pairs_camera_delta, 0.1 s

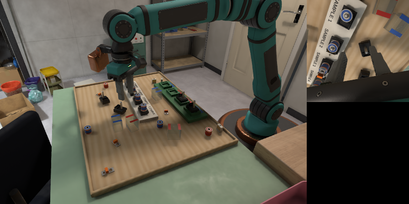R -97 -32 669, 1 84 54, -48 48 -74, 45. Camera 1263, 0 -84 -54

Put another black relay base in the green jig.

position x=-25 y=+14 z=+3 rotation rx=-0.5 ry=-4.1 rz=-2.3
